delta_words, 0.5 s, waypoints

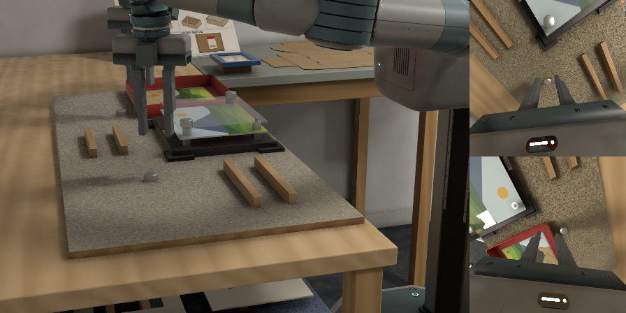R -224 349 1658, 1 100 0, -95 1 31, 37. L -145 352 1245, 0 100 0, 98 0 -18, 37. Base. Camera 452, 0 31 95, 100 1 0

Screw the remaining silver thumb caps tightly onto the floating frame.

R left 54 down 48 away 14 ccw 33 L left 11 down 45 near 31 ccw 25 B500500500
